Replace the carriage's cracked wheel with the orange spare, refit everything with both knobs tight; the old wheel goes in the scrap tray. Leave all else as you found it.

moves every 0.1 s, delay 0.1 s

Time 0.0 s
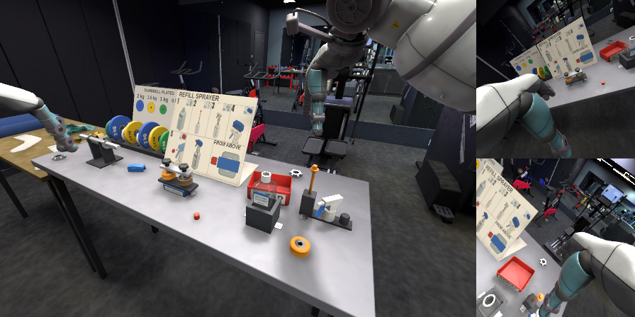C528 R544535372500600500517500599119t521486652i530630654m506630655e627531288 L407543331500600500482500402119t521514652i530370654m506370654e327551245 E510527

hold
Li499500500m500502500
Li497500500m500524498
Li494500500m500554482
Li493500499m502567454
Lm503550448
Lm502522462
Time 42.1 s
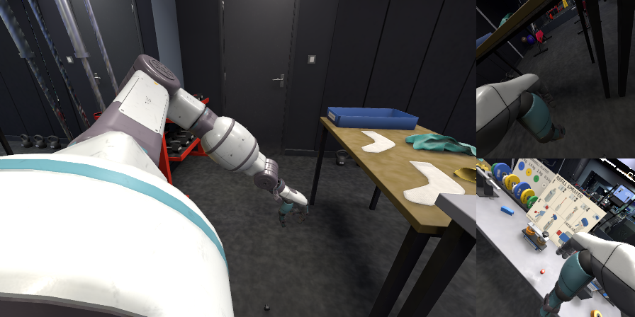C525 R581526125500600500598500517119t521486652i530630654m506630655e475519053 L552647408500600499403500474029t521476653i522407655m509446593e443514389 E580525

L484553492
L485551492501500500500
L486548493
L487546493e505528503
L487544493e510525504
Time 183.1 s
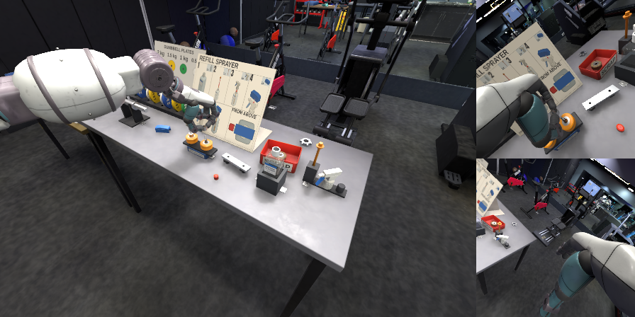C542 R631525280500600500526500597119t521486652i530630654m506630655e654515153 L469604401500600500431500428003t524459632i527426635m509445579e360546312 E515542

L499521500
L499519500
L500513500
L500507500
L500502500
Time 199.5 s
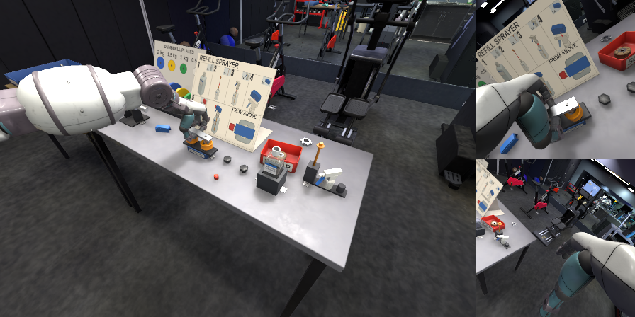C542 R631525280500600500526500597119t521486652i530630654m506630655e654515153 L461612405500600500450500413009t525464633i527424635m509444578e359549310 E515542

L500502500
L500504500
L500506500
L500500500
hold
hold
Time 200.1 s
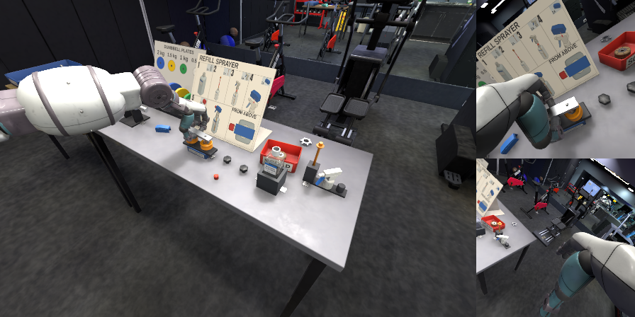C542 R631525280500600500526500597119t521486652i530630654m506630655e654515153 L461612405500600500450500413009t525464633i527424635m509444578e359549310 E515542

hold
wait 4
L501501501
L500501502
L499500501
hold
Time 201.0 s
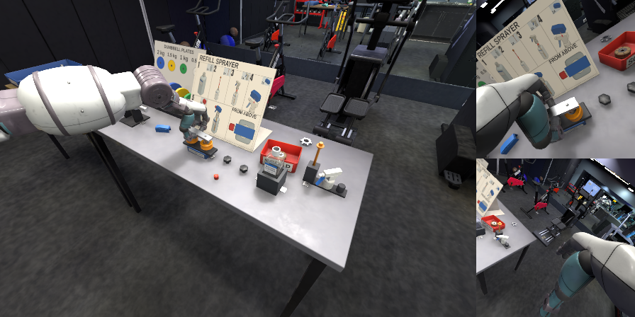C542 R631525280500600500526500597119t521486652i530630654m506630655e654515153 L461612405500600500450500413009t525464633i527424635m509444578e359549310 E515542

L498501499
L499501498
L500501498
L501501499
L502501499
L502500500
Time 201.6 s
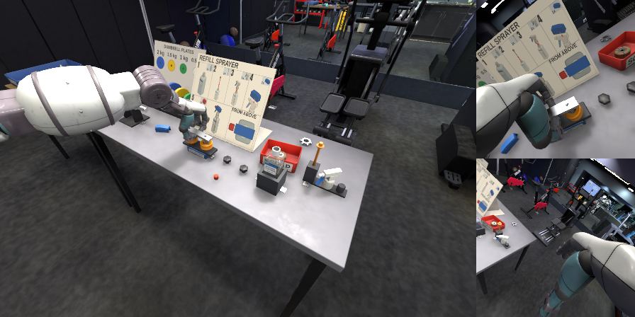C542 R631525280500600500526500597119t521486652i530630654m506630655e654515153 L461612405500600500450500413009t525464633i527424635m509444578e359549310 E515542

L502501501
hold
L500500500
hold
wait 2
L500501500
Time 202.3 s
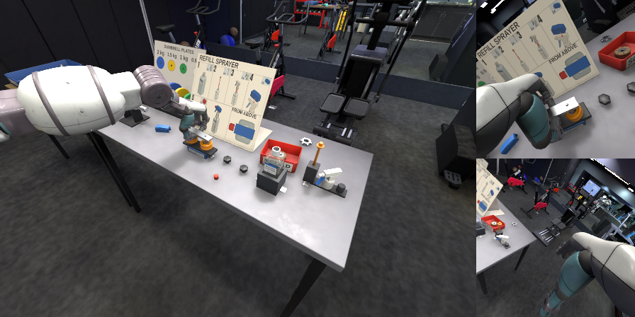C542 R631525280500600500526500597119t521486652i530630654m506630655e654515153 L461612405500600500450500413009t525464633i527424635m509444578e359549310 E515542

L500503500
L500505500
L500508500
L500500500
Lt501488496
hold
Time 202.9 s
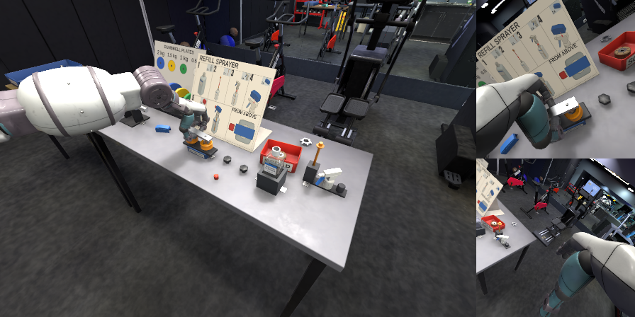C542 R631525280500600500526500597119t521486652i530630654m506630655e654515153 L461612405500600500450500413009t525464633i527424635m509444578e359549310 E515542

hold
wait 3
L501500501
L500501502
hold
L498500500
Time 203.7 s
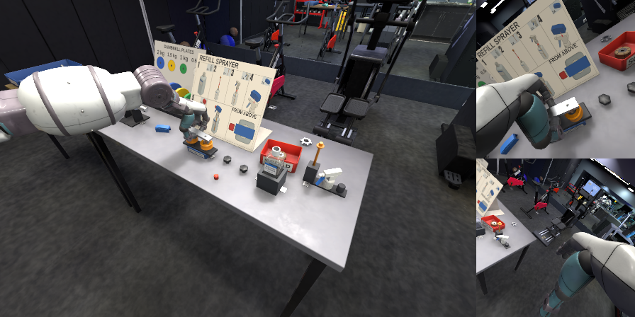C542 R631525280500600500526500597119t521486652i530630654m506630655e654515153 L461612406500600500450500413009t524464633i527424634m509444578e359549310 E515542

L498499499
L498500498
L499500497
L500501497
L501501497
L502501498
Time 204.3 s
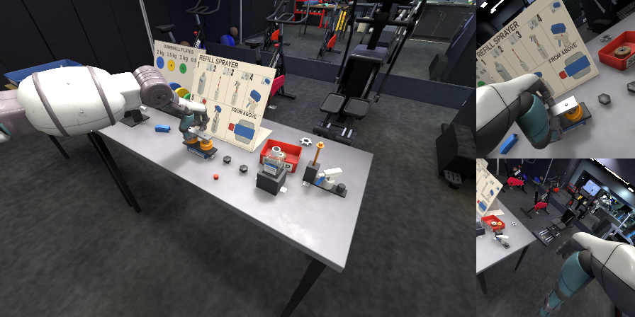C542 R631525280500600500526500597119t521486652i530630654m506630655e654515153 L461612405500600500450500413009t524463633i526424635m509444578e359549310 E515542

L502501499
L501501500
L500500500
L499500500
hold
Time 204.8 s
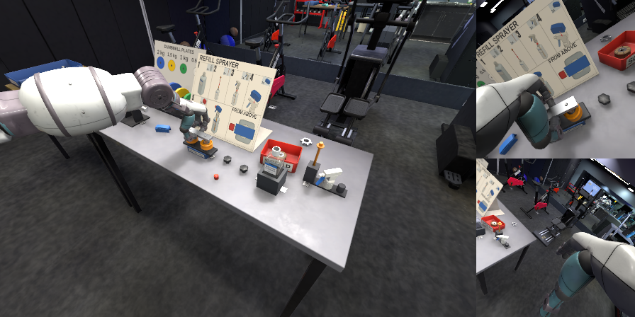C542 R631525280500600500526500597119t521486652i530630654m506630655e654515153 L461612405500600500450500413009t524463633i527424635m509444578e359550310 E515542

L499500499
hold
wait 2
L500502500
L500505500
L500506500
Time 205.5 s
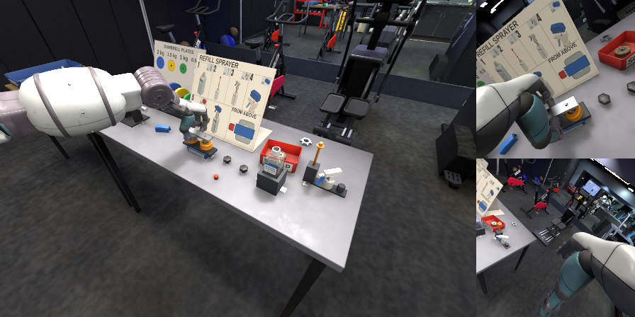C542 R631525280500600500526500597119t521486652i530630654m506630655e654515153 L461613405500600500450500413009t524463633i527424635m509444578e359550310 E515542

L500506500
L500504500
L500500500
hold
hold
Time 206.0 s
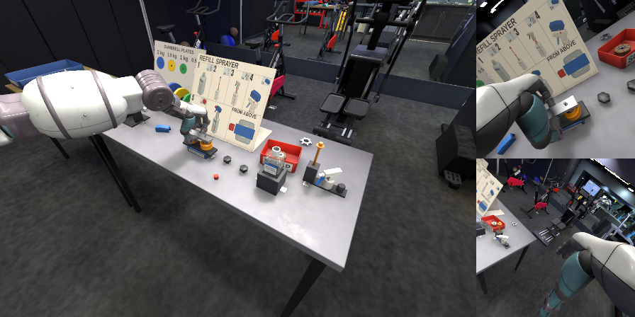C542 R631525280500600500526500597119t521486652i530630654m506630655e654515153 L461615405500600500450500413009t524463633i527424634m509444578e359551310 E515542

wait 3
Li502511495
Lt501495498i501505498
Lt500501500i500501500
Li500499500
Lt500501500
Lt500501500i500499500
Lt500502500i500499500
Lt500507501i499494499m500501502
Lt501508502i499491500m500501507
Lt500504500i499493500
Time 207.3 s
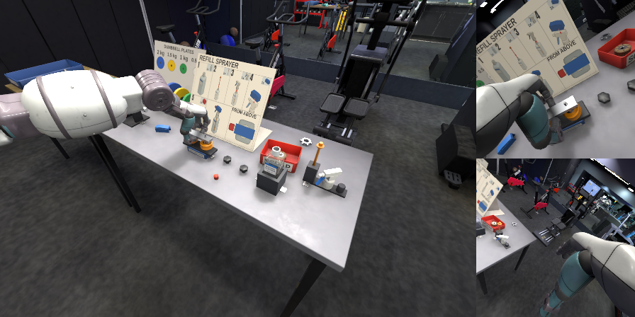C542 R631525280500600500526500597119t521486652i530630654m506630655e654515153 L461615405500600500450500413017t524469634i526419634m509445580e359551310 E515542

Lt500499499m500500507
L500493500t500497499i500500501m500500507
L500485500m500500507
L500479500i500501500
L500480499
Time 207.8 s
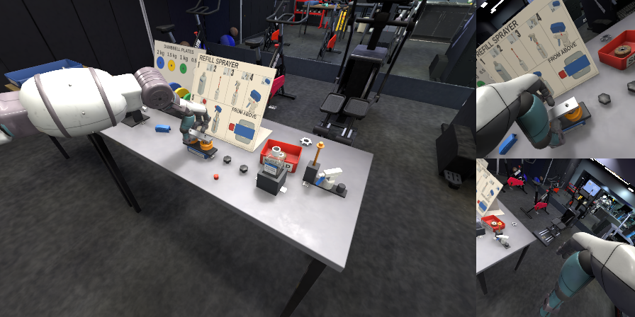C542 R631525280500600500526500597119t521486652i530630654m506630655e654515153 L461611405500600500450500413020t524470633i525414636m509445591e359549310 E515542

L500486499
hold
L500499501
hold
hold
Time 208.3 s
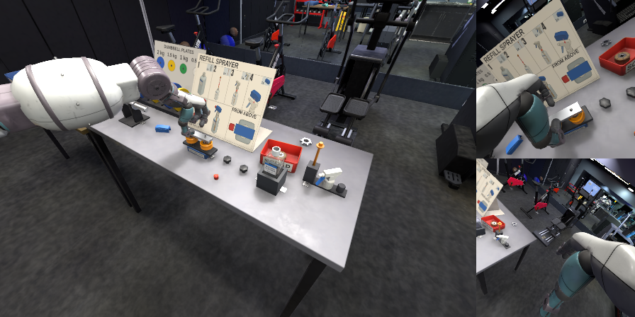C542 R631525280500600500526500597119t521486652i530630654m506630655e654515153 L461606405500600500450500413019t524470633i525415635m509445592e359548310 E515542

Lt500501502i499497504
Lt500509512i497487514
Lt501526520i496470519
Lt500534517i498467514
Lt499532507i500474504
Lt497520500i501487499
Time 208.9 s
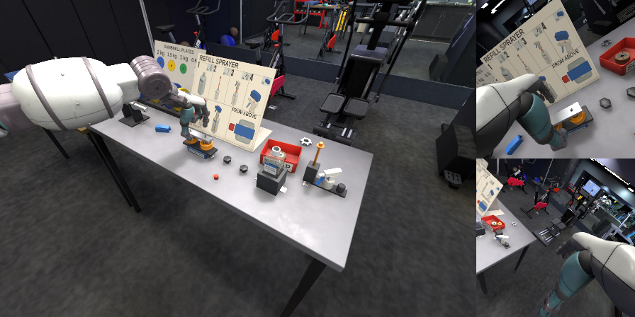C542 R631525280500600500526500597119t521486652i530630654m506630655e654515153 L461606405500600500450500413066t524499654i521380655m509445592e359548310 E515542

Lt497510498i500493498
Lt498505499
hold
hold
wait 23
L501490499t500493502i500502501
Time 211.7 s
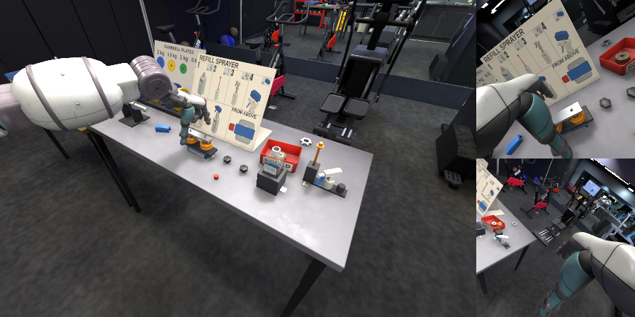C542 R631525280500600500526500597119t521486652i530630654m506630655e654515153 L461606405500600500450500413085t521514652i522371653m509445592e359548310 E515542

L505480497t500490502i500505502
L516472490500502500500t500487501i500509501
L530475482500505500500t500488500i500511501e507490508
L540484477500507500500t500491499i500511500
L546495474500507500500t500491500i500509500
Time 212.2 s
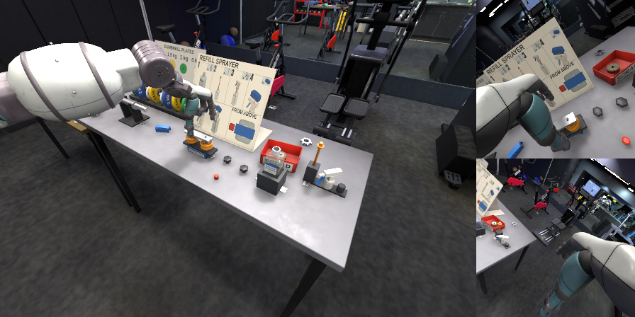C542 R631525280500600500526500597119t521486652i530630654m506630655e654515153 L470596400500600500446501416064t522499653i522383655m509445592e360546312 E515542

L546508474499507500500t500491500i500510500
L541520477499508500500t500489500i500510500e517507514
L527535485500506500500t500489500i500511500
L513543493500505500500t500490500i500511500
L503540497t500491500i500511500
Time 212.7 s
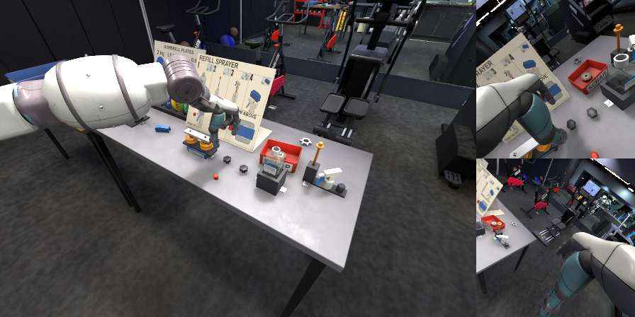C542 R631525280500600500526500597119t521486652i530630654m506630655e654515153 L489607389500600500436500423039t522482653i522400655m509445592e368550319 E515542

L500528499500502499500t500491500i500511500
L500514500t500501500i500502500
Lt500492499i501510499m500500498
Lt500501500i500503500m500500501
Lt500496500
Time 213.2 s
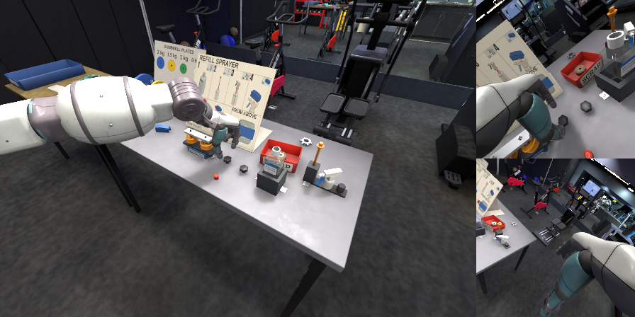C542 R631525280500600500526500597119t521486652i530630654m506630655e654515153 L489615389500600500435500424026t521475653i522411654m509445592e369554318 E515542

L499501500t500496500i500504500m500500501
L499507501t500499500i500499500
L498514501t500499500e500501500
L499521501
L499522501
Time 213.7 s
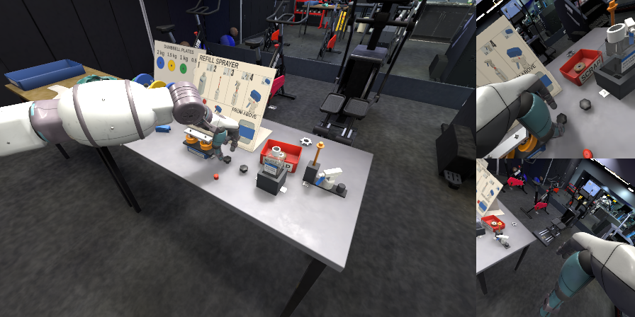C542 R631525280500600500526500597119t521486652i530630654m506630655e654515153 L489620389500600500435500424024t522473653i522412655m509445593e369554318 E515542

L500520500
L500513500
L500507500
hold
L500500500
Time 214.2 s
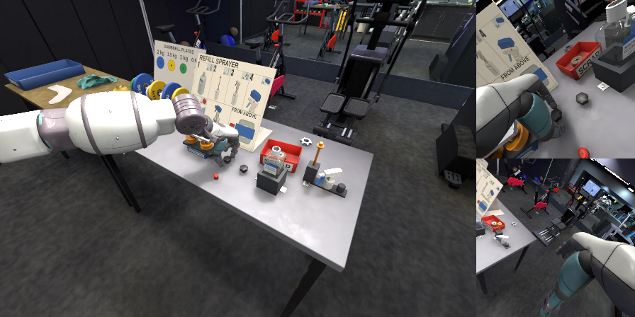C542 R631525280500600500526500597119t521486652i530630654m506630655e654515153 L489626389501600500435500424024t522473653i522411655m509445593e369557318 E515542

hold
Lt500498500i500502500
Lt500495500i501505500
hold
Lt500496500i501505500
Lt500496500i500505500
Lt500496500i500505500
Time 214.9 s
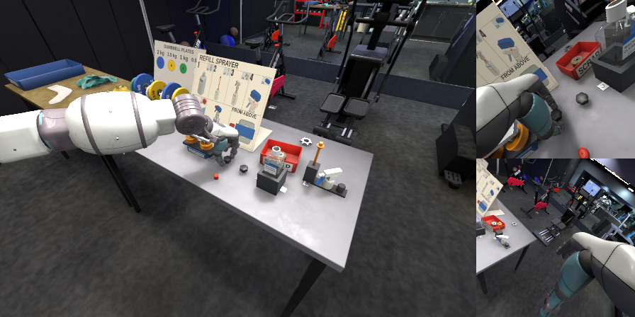C542 R631525280500600500526500597119t521486652i530630654m506630655e654515153 L489626389500600500435500424016t522467653i523417655m509445593e369557318 E515542

Lt500496500i500505500
Li500503499
Lt501489497i502512497m500500497
Lt501480494i503519494m500501496
Lt502477493i504522493
